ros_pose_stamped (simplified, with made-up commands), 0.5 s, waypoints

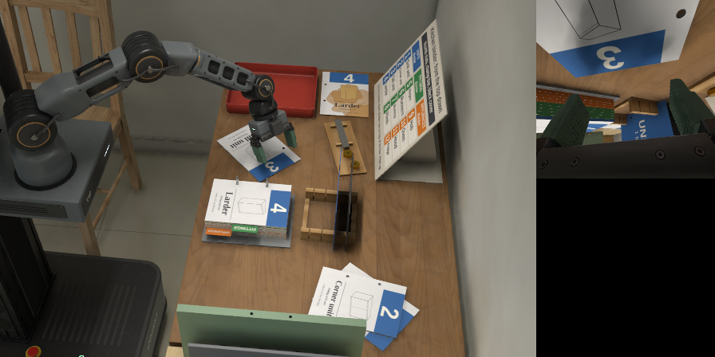R 635 209 67, 32 -34 -88, 73 69 0, 94. Base. Camera 775 -1217 1464, -8 68 -73, 99 12 0
pose: {position: {x: 0.6348, y: 0.2093, z: 0.0675}, orientation: {x: 0.383, y: 0.892, z: -0.096, w: 0.221}}
gripper: {position: 0.0940}
base: {forward: 0.0000, left: 0.0000, turn_left: 0.000}

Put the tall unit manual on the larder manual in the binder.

pose: {position: {x: 0.6655, y: 0.1798, z: 0.0265}, orientation: {x: 0.379, y: 0.893, z: -0.095, w: 0.221}}
